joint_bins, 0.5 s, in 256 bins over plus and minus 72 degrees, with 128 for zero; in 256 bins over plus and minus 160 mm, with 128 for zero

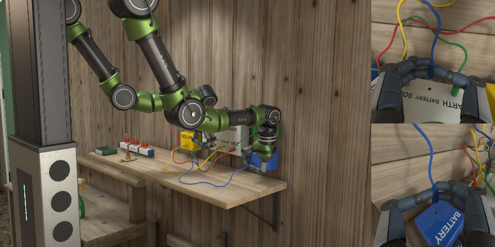R joints 10 20 70 3 -87 -98, 599 -215 64, 7 67 -74, -2 74 67, 3, tips 0 -7 124, 12 12 130, -12 14 131. L joints -24 26 69 -31 -102 -68, 599 30 91, 9 -16 -98, 1 99 -16, 3, tips 0 7 124, 12 -12 131, -12 -14 131. Torso joints 831. Base. Camera -603 -1251 499, 64 75 -17, 76 -65 -1

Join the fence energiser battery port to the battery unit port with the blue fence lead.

127 137 114 128 133 129 0 128 128 128 128 128 128 128 128 128 130 137 114 128 134 129 0 128 128 128 128 128 128 128 128 128 128 128 128 128
